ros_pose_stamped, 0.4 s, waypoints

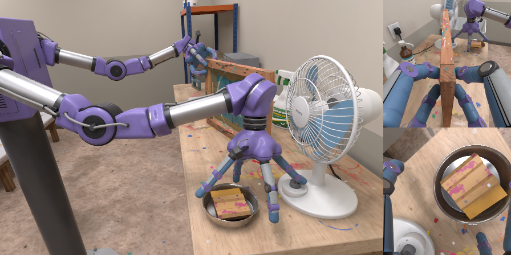R 692 -558 54, -10 -20 -98, 7 98 -20, 195, tips 0 -110 179, 145 0 158, 0 109 179, -151 -4 152. L 806 52 290, 12 -93 -34, -67 -33 66, 32, tips 0 26 176, 26 0 176, 1 -26 176, -25 2 176. Camera 409 -1011 485, 24 88 -40, 96 -29 -6
right_pose: {position: {x: 0.6925, y: -0.5579, z: 0.0541}, orientation: {x: -0.039, y: -0.993, z: 0.100, w: 0.048}}
right_gripper: {position: 0.1954}
right_thumb: {thumb_x: 0.0000, thumb_y: -0.1098, thumb_z: 0.1791}
right_index: {index_x: 0.1454, index_y: -0.0003, index_z: 0.1582}
right_middle: {middle_x: -0.0004, middle_y: 0.1092, middle_z: 0.1793}
right_ring: {ring_x: -0.1513, ring_y: -0.0038, ring_z: 0.1520}
left_pose: {position: {x: 0.8059, y: 0.0517, z: 0.2900}, orientation: {x: 0.774, y: -0.263, z: 0.255, w: 0.516}}
left_gripper: {position: 0.0324}
left_thumb: {thumb_x: 0.0000, thumb_y: 0.0265, thumb_z: 0.1764}
left_index: {index_x: 0.0262, index_y: -0.0004, index_z: 0.1761}
left_middle: {middle_x: 0.0011, middle_y: -0.0256, middle_z: 0.1761}
left_ring: {ring_x: -0.0250, ring_y: 0.0016, ring_z: 0.1761}

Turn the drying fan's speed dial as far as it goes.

right_pose: {position: {x: 0.6815, y: -0.5561, z: 0.0515}, orientation: {x: -0.039, y: -0.992, z: 0.100, w: 0.064}}
right_thumb: {thumb_x: 0.0000, thumb_y: -0.1107, thumb_z: 0.1787}
right_index: {index_x: 0.1464, index_y: -0.0003, index_z: 0.1575}
right_middle: {middle_x: -0.0004, middle_y: 0.1095, middle_z: 0.1792}
right_ring: {ring_x: -0.1492, ring_y: -0.0006, ring_z: 0.1520}
left_pose: {position: {x: 0.8057, y: 0.0530, z: 0.2890}, orientation: {x: 0.774, y: -0.263, z: 0.256, w: 0.516}}
left_gripper: {position: 0.0174}
left_thumb: {thumb_x: 0.0010, thumb_y: 0.0164, thumb_z: 0.1707}
left_index: {index_x: 0.0162, index_y: 0.0094, index_z: 0.1705}
left_middle: {middle_x: -0.0086, middle_y: -0.0175, middle_z: 0.1720}
left_ring: {ring_x: -0.0171, ring_y: -0.0082, ring_z: 0.1722}
